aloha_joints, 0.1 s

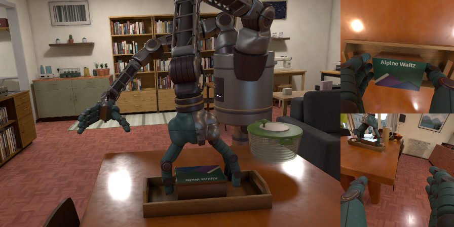R joints 20 96 18 44 41 62 -54, 842 105 103, 9 96 -26, 98 -4 20, 202, tips 0 -119 232, 37 117 234, 0 117 235, -37 117 234. L joints 22 65 -46 73 31 44 111, 542 737 68, -12 1 -99, 99 -13 -12, 173, tips 0 102 232, 37 -100 235, 0 -99 235, -37 -99 234. Torso joints 238. Camera 789 1448 466, -21 -95 -23, -97 23 -4
[0.380, 1.128, -0.805, 1.280, 0.535, 0.775, 1.935, 0.86, 0.000, 0.102, 0.232, 0.037, -0.100, 0.235, 0.000, -0.099, 0.235, -0.037, -0.099, 0.234, 0.345, 1.668, 0.308, 0.773, 0.713, 1.086, -0.946, 1.00, 0.000, -0.119, 0.232, 0.037, 0.117, 0.234, 0.000, 0.117, 0.235, -0.037, 0.117, 0.234, 0.238]

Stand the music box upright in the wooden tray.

[0.352, 1.081, -0.824, 1.310, 0.519, 0.800, 1.936, 0.86, 0.000, 0.102, 0.232, 0.037, -0.100, 0.235, 0.000, -0.100, 0.235, -0.037, -0.099, 0.234, 0.345, 1.668, 0.309, 0.774, 0.713, 1.085, -0.946, 1.00, 0.000, -0.119, 0.232, 0.037, 0.117, 0.235, 0.000, 0.117, 0.235, -0.037, 0.117, 0.235, 0.239]
